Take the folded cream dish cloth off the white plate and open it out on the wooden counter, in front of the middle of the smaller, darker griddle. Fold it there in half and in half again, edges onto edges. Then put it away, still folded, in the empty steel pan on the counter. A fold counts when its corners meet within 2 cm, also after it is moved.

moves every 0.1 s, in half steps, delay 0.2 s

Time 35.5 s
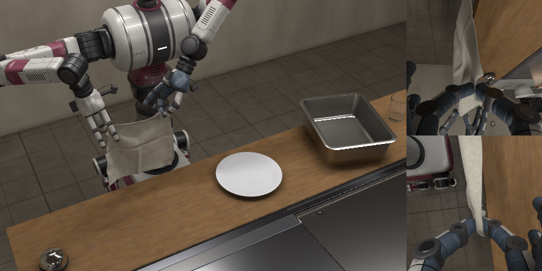C538 R411751581522597510541500409000t500494644i523578645m500508649r477578645e326710606 L458754606455574450562485423000t500510644i523422645m500494644r477422645e531658672

R516560468498498499500 L515560469498488496500e554604447
R522556455497498498500 L522554455496486492500e534588455
R527552448495498497500 L527550448494484491500
R526550445494500498500 L525546447494482491500
R528548447494500498500 L527546448497482491500e504562469
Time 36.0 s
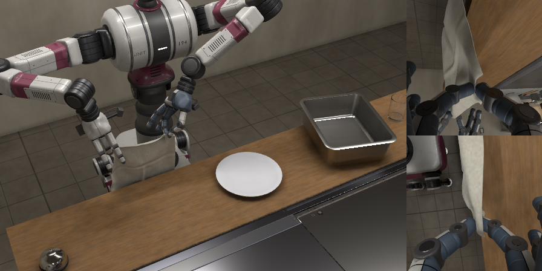C538 R415767572523597509542498409000t500494644i523578645m500508649r477578645e330712601 L462769597465575443570480431000t500510644i523422645m500494644r477422645e542682658

R528546447495498497500 L527544448498484492500
R528544447495498497500 L527542448502484494500
R526540450494500498500 L524536449508484496500
R525538452494500498500 L523534450516482498500
R526536450495498497500 L526534450519482500500
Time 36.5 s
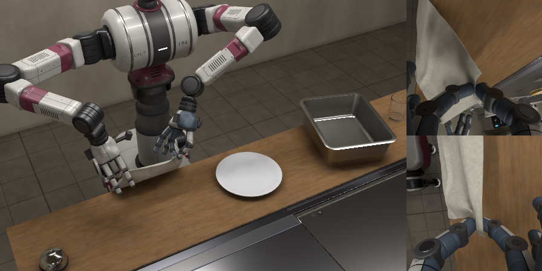C538 R422778559524597506543494410000t500494644i523578645m500508649r477578645e338713595 L469780584478577439577476442000t500510644i523422645m500494644r477422645e541692652

R526536450495498497500 L525532447522484503500
R524534453494500498500 L524528449522484503500
R522532455492500497500 L523524450522484503500
R523532458 L522524455524484504500
R522530459495498497500 L521524457525484502500
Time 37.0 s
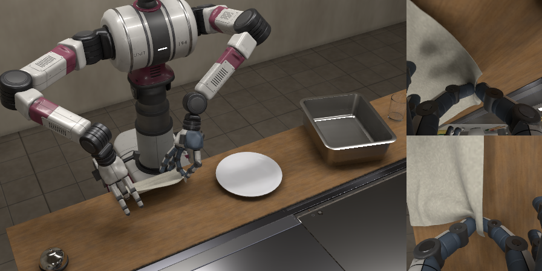C538 R429787546526597502544490411000t500494644i523578645m500508649r477578645e348715588 L476789571486587452586487450000t500510644i523422645m500494644r477422645e532694646

R520526463 L518520462523486501500
R515524467494500498500 L515516467523486501500
R515522469494500498500 L514514468524486499500
R517524470 L516514468524486499500
R515524469497498498500 L516514468524488499500
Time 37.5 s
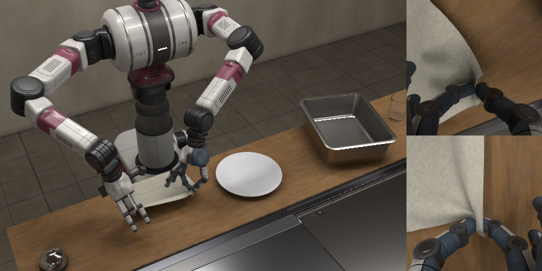C538 R434795535528596498545485412000t500494644i523578645m500508649r477578645e356719584 L481794561489595472592499461000t500510643i523422645m500494644r477422645e527707640

R514520471 L514514471523488501500
R508512484 L508508481
R503504495 L503502492503496499500
L503498499
hold
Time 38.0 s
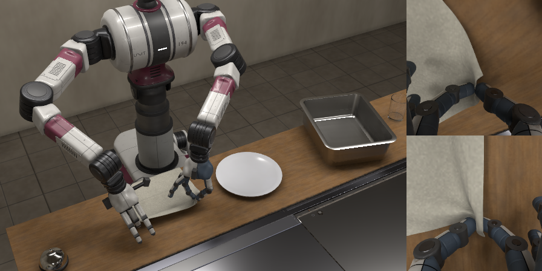C538 R437800529529596497545483413000t500494644i523578645m500508649r477578645e363722582 L484797554491599488595506470000t500510643i523422645m500494644r477422645e512720635

hold
hold
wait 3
L500506500
L500510500
L494512501
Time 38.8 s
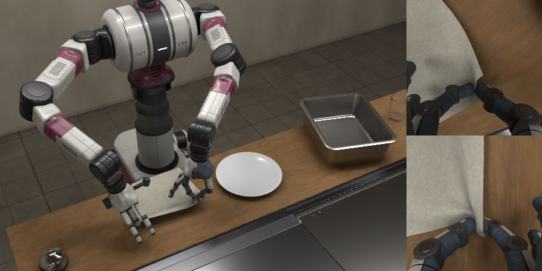C538 R437800529529596496545483412000t500494644i523578645m500508649r477578645e363722582 L484798554491599488595505470000t500510643i523422645m500494644r477422645e513720635

L491510503
L488508504
L488506504
L488506504
L489508502
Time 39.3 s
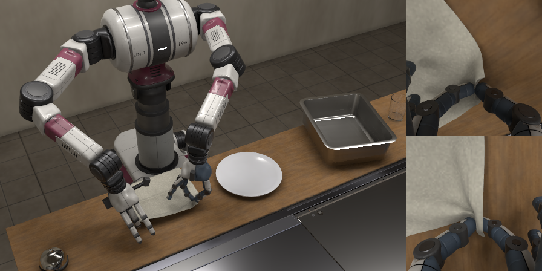C538 R437800529529596496545483412000t500494644i523578645m500508649r477578645e363722582 L482800555491599488595505470000t500510643i523422645m500494644r477422645e512721635

L491508503
L493506503
L496502502
hold
L500500500
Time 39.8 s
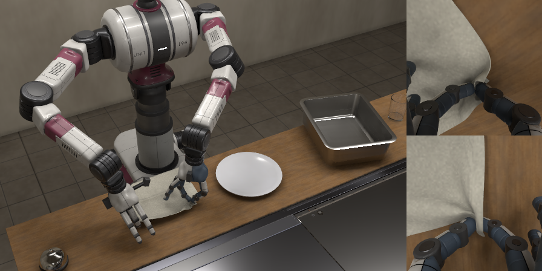C538 R437800529529596496545483412000t500494644i523578645m500508649r477578645e363722582 L480802556491599488595505470000t500510643i523422645m500494644r477422645e511722635

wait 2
L499504502502500504500
L498506503503500507500
L498508503501500506500
L496506502
L496504502
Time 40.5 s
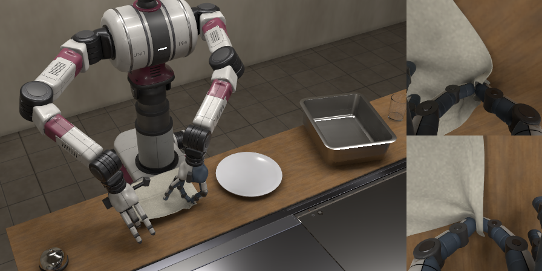C538 R437800529529596496545483412000t500494644i523578645m500508649r477578645e363722582 L479802556489599489595508470000t500510643i523422645m500494644r477422645e511723635

hold
hold
hold
L507502497
L512502493
L515502491
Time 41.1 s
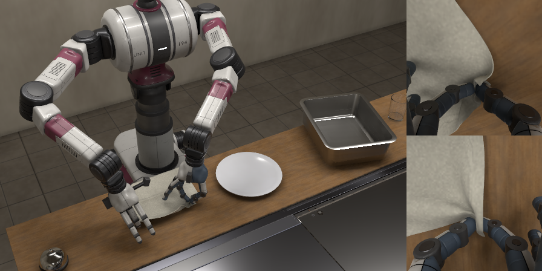C538 R437800529529596496545483412000t500494644i523578645m500508649r477578645e363722582 L479803557488599489595508470000t500510643i523422645m500493644r477422645e512723635

L519502489
L523502487
L523502487t500478488m500531480
L514502493t500484492i500494497m500524486r500494497
L505502496t500496498i500484491m500507497r500483491
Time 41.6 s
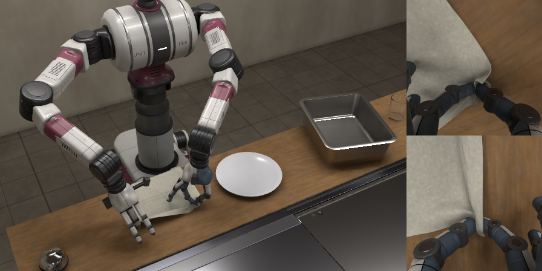C538 R437800529529596496545483413000t500494644i523578645m500508649r477578645e363722582 L484803554487599489595509470000t500510643i523422645m500493644r477422645e510726635

L502500497t500504501i500482489m500495502r500482489
L502500497t500508501m500491502r500485490
L505500496t500509502i500489492m500489502
L505498496t500509502m500493501
L505500496t500510501i500495496m500496500r500496496
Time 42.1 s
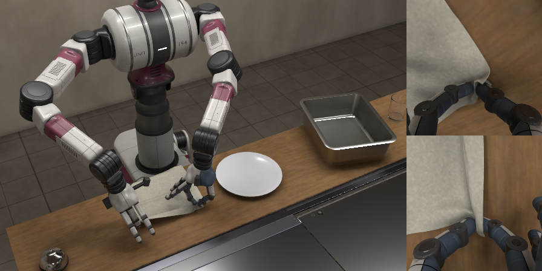C538 R437800529529596496545483412000t500494644i523578645m500508649r477578645e363722582 L485803553488599489595509470004t500512644i523406635m500490646r477405636e509726635

L505500496t500509501r500496496
Lt500508501i500499499m500499500
Lr500497498e498510499
Lt500506501m500498500
L501502498r500496496
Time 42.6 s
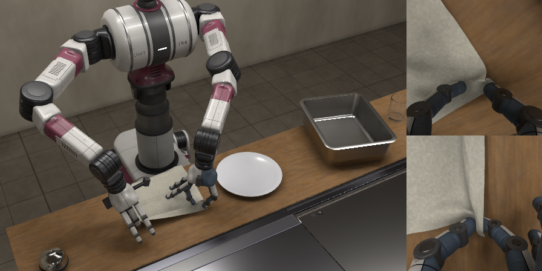C538 R437800529529596496545483412000t500494644i523578645m500508649r477578645e363722582 L486802552488599489595509470021t500522645i523398630m500482646r477401633e509727634

L504502498t500505500m500497500
L504502498r500498498
L504502498
Lm500501500
Lt500496499i500502502m500508498r500502502
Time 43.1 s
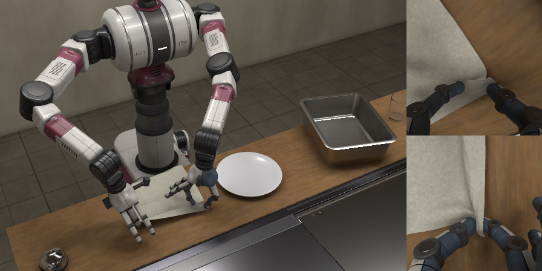C538 R437800529529596496545483412000t500494644i523578645m500508649r477578645e363722582 L487802552488599489595509470027t500525645i523397629m500480646r477398629e508728635

Lt500489497i500505504m500516494r500505505
Lt500487496i500506505m500519492r500506505
Lt500491498i500506505m500511496r500506505
Lt500505503i500496497m500486505r500498498
Li500494495r500494495
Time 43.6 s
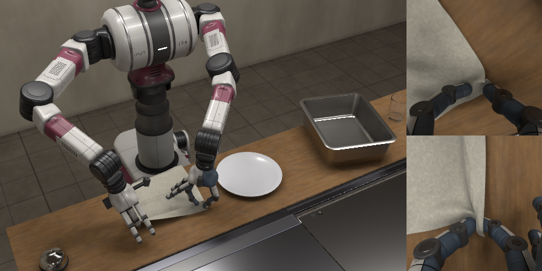C538 R437800529529596496545483412000t500494644i523578645m500508649r477578645e363722582 L487803552488599489595509470003t500516642i523402633m500496640r477402633e508728635

hold
Lt500504501
hold
Lt500503500
hold
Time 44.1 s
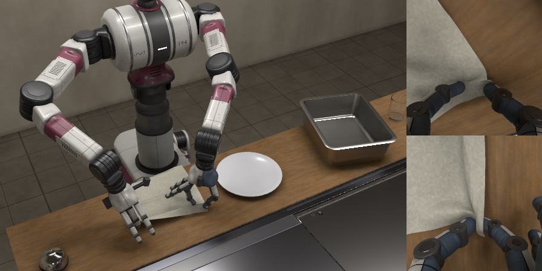C538 R437800529529596496545483412000t500494644i523578645m500508649r477578645e363722582 L487802552488599489595509470025t500522645i523397629m500480646r477397629e508728635

Lt500503501
hold
Rm500457469
Rt500518489i500505498m500466477r500505497
Rt500502497i500514492m500487491r500515491
Rt500490500i500518489m500505497r500518489
Rt500488501i500517489m500508498r500515491 Lt500503501
Rt500487502i500513490m500509499r500509493
Rt500493501m500506500r500508494
Rt500497500m500502500
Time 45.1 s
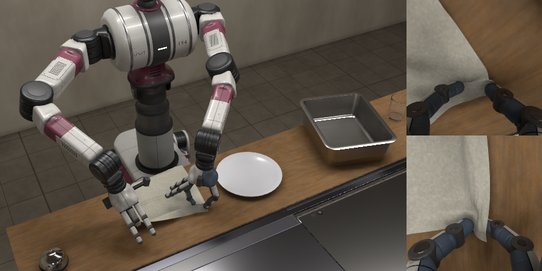C538 R437800529529596496545483413005t500488644i523595635m500511646r477595635e363722582 L487802552488599489595508470025t500523645i523397629m500480646r477397629e508728635

R501500498t500497500i500504496m500503500 L501500498500502500500t500506500m500496500
R504498486i500504496 L502490501500508500500t500509500m500494500
R509496475t500497500m500504500 L501478503498514499500t500508500
R512490467t500493500m500507500 L502476504498528496500t500503500
R510482466t500493500 L503486509496542495500t500499500
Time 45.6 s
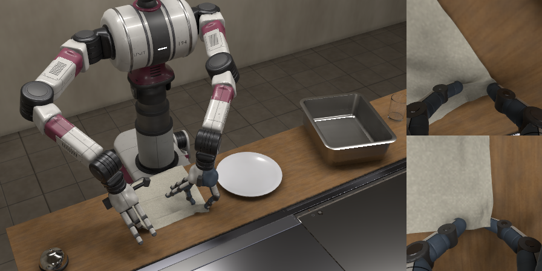C538 R438799528529596496545483413020t500480645i523599633m500518646r477603629e364722582 L487802552488599489594508468032t500527645i523397629m500477646r477397629e508728635

R506462473i500504496 L502492511496550495500
R498444484m500503500 L503492509497552493500t500498500
R485440512498502499500t500495500m500505500 L503492509497548493500
R473448537497502498500i500504496m500504500e435478519 L502494508496544495500t500499500
R463458557 L501496506498528496500
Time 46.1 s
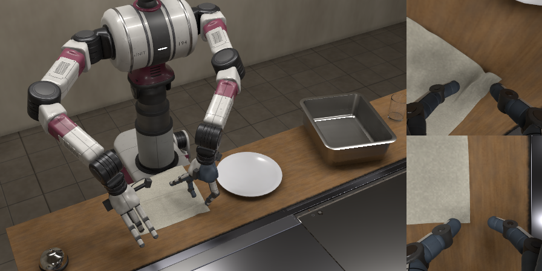C538 R439790521529596496545483412035t500473645i523598633m500525646r477603629e367718581 L488797554489599491573502432037t500529645i523397629m500474646r477397629e513724635

R459468566498502499500
R458474571498504499500
R458474571i500506494
R464476562500502500500
R469482551i500504496
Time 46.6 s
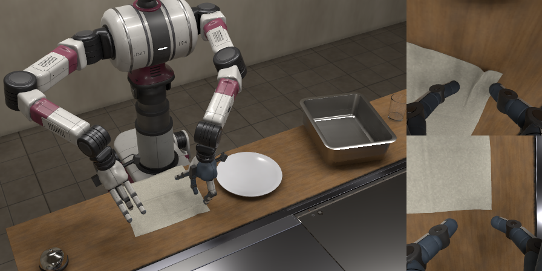C538 R430781535530595493543479412042t500469645i523598633m500529647r477603629e350715587 L488797555489599491561500420037t500528645i523397629m500474646r477397629e514723635

R482490531i500504496
hold
Ri500504496
hold
R500500500500500500500
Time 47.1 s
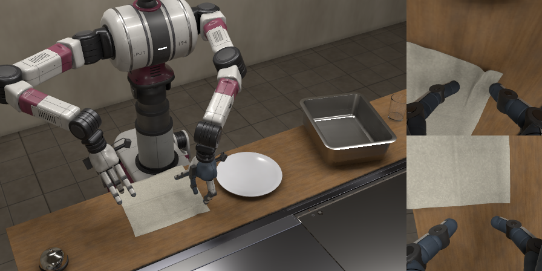C538 R424777546530595492542479412042t500469645i523598633m500529647r477603629e339714594 L488797555489599491561500421037t500528645i523397629m500474646r477397629e514723635

L501514498
Ri500504496 L499528497
L498530499
L498522499
L501512498
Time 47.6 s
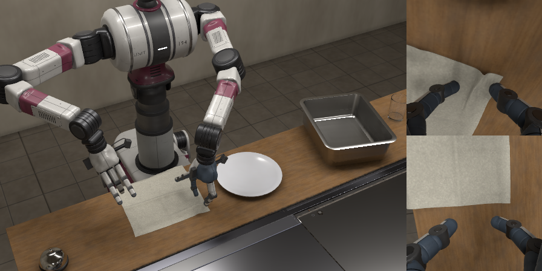C538 R424777546530595492542479412042t500469645i523598633m500529647r477603629e339714593 L488800555489599491561500421037t500528645i523397629m500474646r477397629e513725635

Ri500504496 L500508500
hold
L499502502t500502500m500498500
L498502503
Ri500504496 L498502506t500504500m500497500
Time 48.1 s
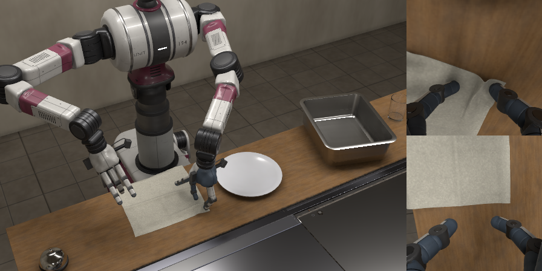C538 R424777546530595492542479412042t500469645i523598633m500529647r477603629e339713593 L488803555489599491561500421037t500528645i523397629m500474646r477397629e511727635

L497502508m500497500
L497502508t500503499m500497500
L497502505m500497500
Ri500504496 L498502503t500501500
L498500503m500497501
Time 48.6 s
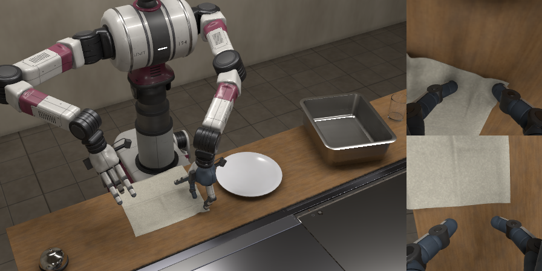C538 R424777546530595492542479412042t500469645i523597634m500529647r477603629e339713593 L487803556489599491561499421043t500532645i523397629m500471646r477397629e514726636

Lt500499500m500503500r500501501
Lt500494499i500502502m500510498r500503502
Ri500504497 Lt500489498i500506505m500516496r500506505
Li500508506r500506505
Lt500503501i500498498m500491502r500497497
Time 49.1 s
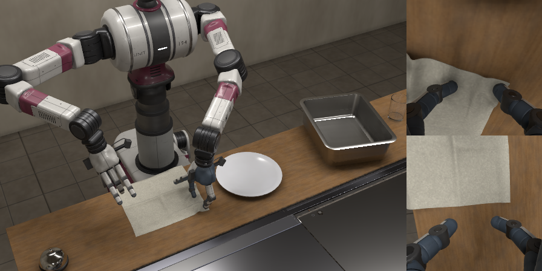C538 R424777546530595492542479412042t500469645i523597634m500529647r477603629e339714593 L487803557489599491561500421041t500532645i523398629m500473646r477398630e515726636

Ri500504496
Lm500488503r500495496
Ri500504497
Ri500502498
Ri500503497 Lt500502500m500498500
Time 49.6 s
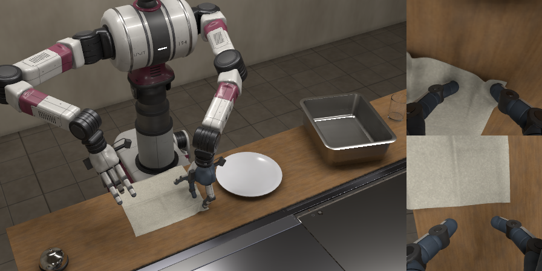C538 R424777546530595492542479412042t500469645i523599632m500529647r477603629e339713593 L487803557489599491561500421041t500530645i523398630m500471646r477397629e515726636

R501502498t500503500m500497500
R509512487t500505500m500495500 Lm500498500
R521524471497500501500t500505500
R531534456496500502500t500503499m500497499
R537540450495498504500t500510497i500497503m500485495r500498502 Lt500499500
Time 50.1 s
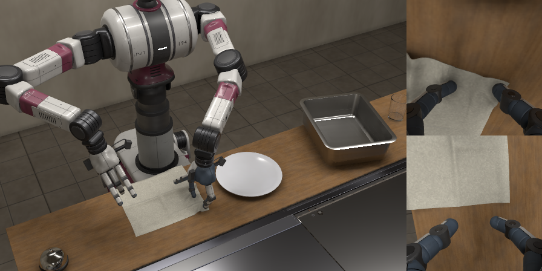C538 R424778545530595492542479412038t500471645i523602629m500527646r477603629e341714593 L487803557489599491561500421044t500532645i523398629m500470646r477397629e515726636

R540542447495498504500t500503499i500500501m500496499r500499500 Lm500500501
R540544447495500504500t500509498i500496503m500487497r500498502
R539542449493500503500t500497502i500501499m500506503r500502498
R535544451i500503497
R526542460494498501500i500504496r500503497
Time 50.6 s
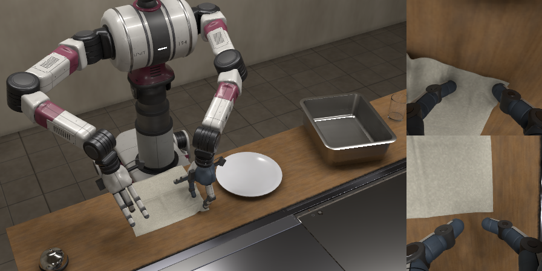C538 R435789531527596489544478413017t500480643i523599633m500514644r477600632e359717583 L487803557489599491561500421044t500532645i523398629m500470647r477397629e515726636

R519540472i500504496
R512536482t500499500i500503498m500502500r500503497 L500502500m500500499
R506532487i500502498
R506520487i500503497 L503502495499500502500
R508508484 L507502490497500505500
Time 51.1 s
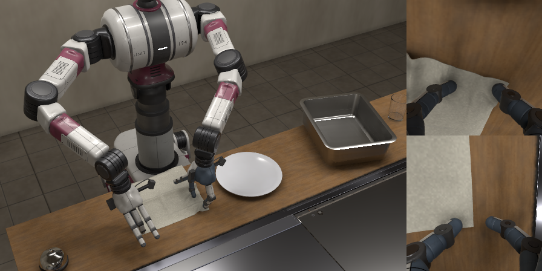C538 R441800523526596487545476414029t500475645i523600631m500523647r477600631e368722580 L487803557489599492561500421044t500532645i523398629m500470647r477397629e515726636

R509502482 L508502488497500505500
R509502482 L508502488497500505500
R508502481 L506502487497500505500
R510502481 L508502488497500505500
R510502481 L508502488497500505500t500501501
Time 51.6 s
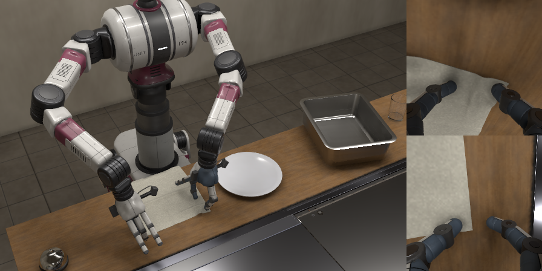C538 R443801518526596487545476414030t500476645i523603629m500523647r477601631e373724579 L488803554486598489561500421043t500531645i523398629m500470646r477397629e515728636

R509502482 L508502488497500505500
R505502489 L505502492
hold
Lt500502500
L500502500t500503500
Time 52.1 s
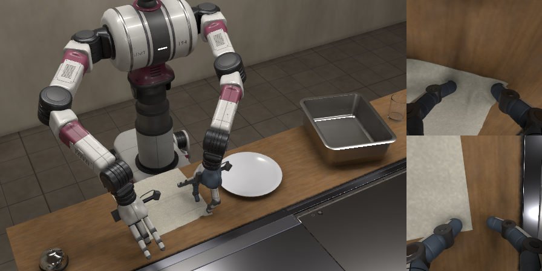C538 R445801515526596487545476414030t500476645i523603629m500523647r477601631e378725579 L490803551482597486561500421043t500530645i523398629m500470646r477397629e514729636

R500500500 L500500500
R499482502 L499480502500502500500
R496462507t500496500m500503500 L496458507498506499500t500501500
R488454521497500498500m500504500 L488446521490526493500t500496499i500501501m500505499r500501501
R480460537493500496500 L480448537483552486500t500499500i500499500m500500501r500501500e569452519
R471472551493500493500 L475454546476572482500t500495499i500501501m500506499r500501501e572450528
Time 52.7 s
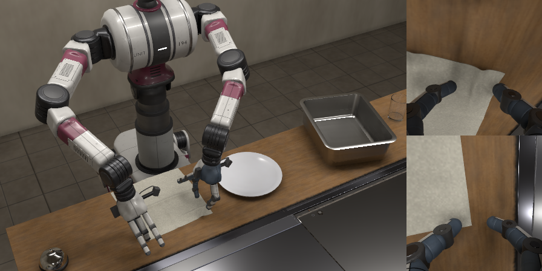C538 R444796516527595486545475414033t500474645i523603629m500524647r477601631e376723579 L489797552483597486558498418045t500533645i523398629m500470646r477397629e517726636

R467482557491500492500e414494525 L473460549473582480500t500497501i500500499m500502501r500499499
R466484559489498491500e415496530 L471468551474584478500t500495499i500501500m500507498r500498498
R468486560489498491500e420496534 L473476549478586476500t500499501i500498498m500500501
R468488560491498492500 L475486546480586472500t500499500i500496496r500498498
R468494560490498493500 L477496542481586471500i500496496r500497497
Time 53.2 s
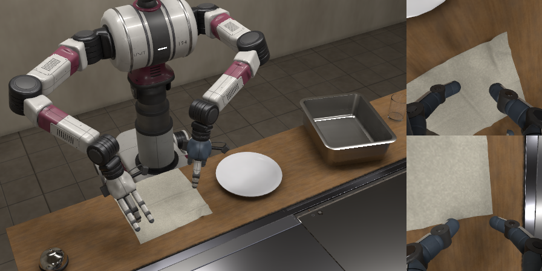C538 R436790529533592477543464417038t500472645i523603629m500527647r477601631e355718585 L483786564487595473490472405034t500528645i523401633m500476645r477399631e534712643

R467498557490500493500 L478496541481584471500
R468504556493500493500 L478498541482584469500
R471508555493498493500 L478498541482584469500
R470514552493498493500 L478500541483584467500t500498500m500502500r500498498
R470516552493498493500 L478502541483584465500t500496499i500496497m500506498
